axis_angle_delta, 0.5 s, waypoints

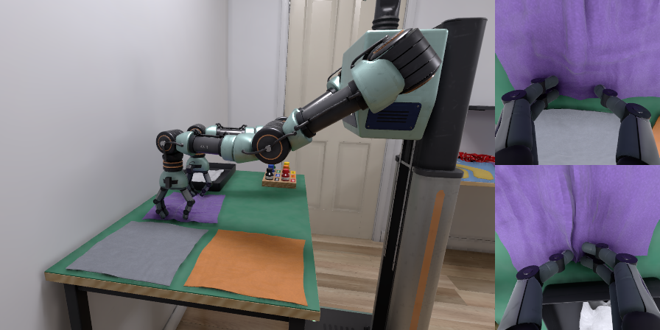R 634 -107 16, 1 0 -100, 100 -2 1, 11, tips 0 -15 143, 12 15 145, -12 12 145. L 636 99 18, 1 0 -100, -100 2 -1, 54, tips 0 34 146, 12 -36 147, -12 -36 147. Base. Camera 277 850 386, 16 -96 -24, -98 -17 2

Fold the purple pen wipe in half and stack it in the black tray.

right position: 0.0 0.0 0.5; rotation: 0.51 0.86 -0.01 0.6; gripper: 1.7; thumb: 0.0 -0.4 0.2; index: 0.0 0.3 0.1; middle: 0.0 0.2 0.1
left position: 0.0 0.0 0.6; rotation: 0.15 0.98 0.10 0.5; gripper: 5.0; thumb: 0.0 -0.1 0.0; index: 0.0 0.4 -0.1; middle: 0.0 0.1 0.1
base: 0.0 0.0 0.0
